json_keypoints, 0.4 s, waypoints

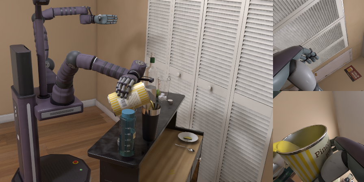R 106 -918 206, -54 -41 -74, -50 -56 67, 104, tips 17 -16 140, 21 102 141, 4 103 141, -13 101 136, -27 95 121. L 493 37 456, -8 -99 10, -100 8 -4, 114, tips 15 24 137, 21 -109 141, 4 -109 141, -13 -110 136, -28 -111 118. Camera -572 -2038 742, 51 78 -35, 85 -53 5
{"right": {"points": [170.2, -868.9, 294.6, 136.3, -883.5, 164.8, 75.1, -952.2, 247.2], "thumb": [17.1, -16.3, 140.3], "index": [20.6, 101.9, 140.5], "middle": [3.8, 102.7, 141.0], "ring": [-12.9, 101.2, 135.8], "little": [-27.4, 94.8, 120.7]}, "left": {"points": [503.1, 155.8, 444.7, 426.3, 42.2, 453.6, 560.0, 31.4, 458.6], "thumb": [15.0, 24.4, 137.4], "index": [21.1, -109.3, 140.6], "middle": [4.0, -109.3, 140.5], "ring": [-12.6, -110.0, 135.9], "little": [-28.0, -111.1, 118.1]}}

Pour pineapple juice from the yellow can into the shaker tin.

{"right": {"points": [171.4, -869.1, 297.7, 131.8, -887.7, 173.5, 79.2, -948.0, 246.5], "thumb": [15.8, 17.5, 145.6], "index": [20.2, 78.2, 140.5], "middle": [4.5, 87.6, 139.9], "ring": [-12.6, 96.6, 136.5], "little": [-27.5, 95.7, 120.7]}, "left": {"points": [502.7, 155.8, 444.8, 426.0, 42.1, 453.9, 559.6, 31.4, 459.0]}}
